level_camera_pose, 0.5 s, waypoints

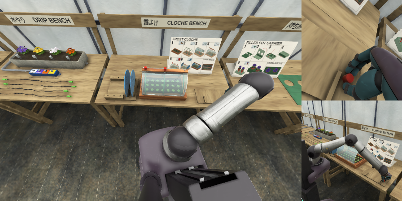R 629 762 489, 0 100 0, 5 0 100, 21, tips 15 29 124, 24 64 126, 7 66 125, -10 41 66, -21 39 60. Base. Camera 786, 0 86 51, 100 0 0
R657690372500600500505500600021t500500500i500500500m500500500r500500500l500500500 B500500500

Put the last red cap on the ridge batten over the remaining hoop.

R657690372500600500505500600012t500501500i500495499m500493500l501500500
